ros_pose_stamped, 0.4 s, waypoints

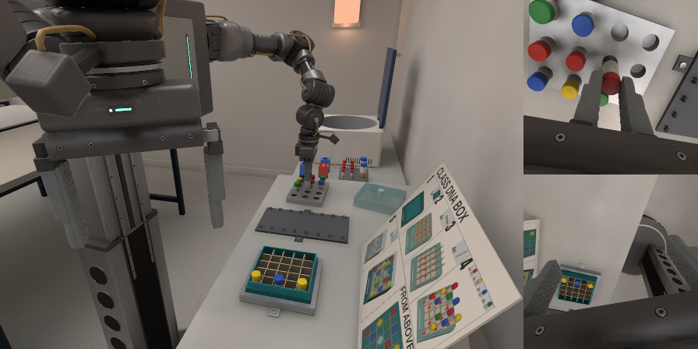R 381 -399 1241, 0 0 -100, -84 -55 0, 110. L 352 411 945, 0 0 -100, 8 -100 0, 19. Base. Camera 567 -594 1391, -33 86 -39, 94 35 -3
right_pose: {position: {x: 0.3807, y: -0.3991, z: 1.2405}, orientation: {x: -0.880, y: 0.475, z: -0.001, w: 0.001}}
right_gripper: {position: 0.1100}
left_pose: {position: {x: 0.3517, y: 0.4110, z: 0.9450}, orientation: {x: 0.999, y: 0.042, z: 0.002, w: 0.000}}
left_gripper: {position: 0.0190}
base: {forward: 0.0000, left: 0.0000, turn_left: 0.000}

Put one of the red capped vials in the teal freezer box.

right_pose: {position: {x: 0.3805, y: -0.3997, z: 1.2403}, orientation: {x: -0.880, y: 0.475, z: -0.001, w: 0.002}}
left_pose: {position: {x: 0.3636, y: 0.3347, z: 0.9795}, orientation: {x: 0.999, y: 0.042, z: 0.000, w: 0.000}}
left_gripper: {position: 0.0138}
base: {forward: 0.0001, left: 0.0000, turn_left: -0.001}
